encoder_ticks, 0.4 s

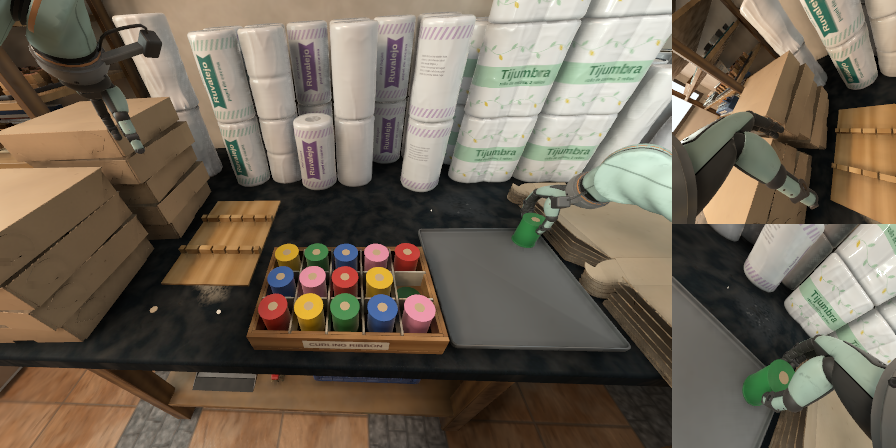R joints 88 60 -71 66 98 -61 35, 710 -283 64, 0 0 -100, 98 19 0, 41, tips 13 14 105, 18 67 105, 3 68 105. L joints 151 93 -118 96 -140 121 -141, 504 452 303, -1 0 -100, -50 -86 0, 81, tips 12 10 103, 18 -89 104, 3 -90 105. Torso joints 175. Base. Head 14 29. Camera 195 23 450, 73 21 -65, 24 -97 -5
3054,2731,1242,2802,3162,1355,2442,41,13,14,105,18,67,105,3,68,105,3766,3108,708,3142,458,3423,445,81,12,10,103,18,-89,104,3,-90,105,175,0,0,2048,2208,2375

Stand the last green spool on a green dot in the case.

3090,2747,1268,2807,3223,1290,2405,25,15,39,97,17,49,101,4,58,103,3767,3109,708,3143,458,3424,444,81,12,10,104,18,-89,105,3,-90,105,176,0,0,2048,2208,2375
